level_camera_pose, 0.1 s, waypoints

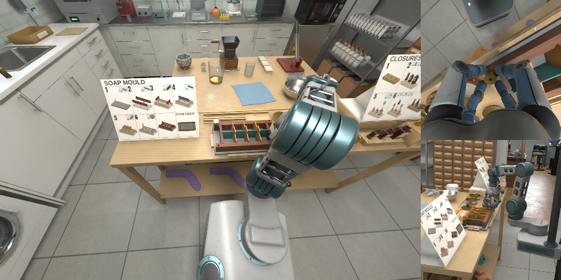R 323 520 389, 0 100 0, -30 0 96, 32, tips 0 -26 157, 26 0 157, 0 26 158, -26 0 158. Base. Camera 604, 0 80 60, 100 0 0
R581630347500600500470500596032t500500500i500500500m500500500r500500500 B500500500

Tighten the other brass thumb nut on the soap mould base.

R581630347500600500416500555032i499500500
